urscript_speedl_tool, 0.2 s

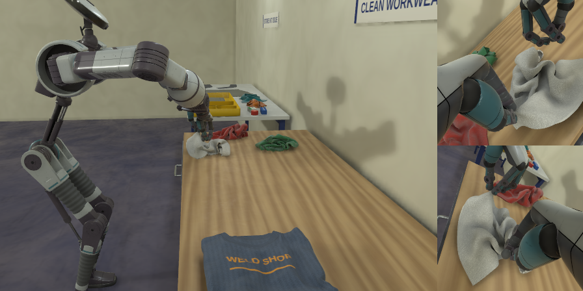R -72 516 1837, 2 100 7, 32 -7 95, 0, tips 15 65 147, 30 56 152, 6 81 152. L -115 516 2030, 7 100 -2, -94 7 34, 0, tips 18 -44 154, 25 -64 155, 5 -63 153. Base. Camera 1417, 0 29 96, 100 0 0

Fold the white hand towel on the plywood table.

speedl(in_tool([-0.014, -0.001, -0.064, -0.03, 0.01, 0.36]), a=5) # right
rq_move(255) # right
set_thumb([-0.011, -0.065, 0.031]) # right
set_index([0.005, 0.048, 0.029]) # right
set_middle([0.000, 0.027, 0.012]) # right
speedl(in_tool([-0.001, -0.030, -0.065, 0.04, 0.00, -0.07]), a=5) # left
rq_move(255) # left
set_thumb([0.000, 0.000, 0.000]) # left
set_index([0.000, 0.000, 0.000]) # left
set_middle([0.000, 0.000, 0.000]) # left
set_base([0.000, 0.000, 0.00])
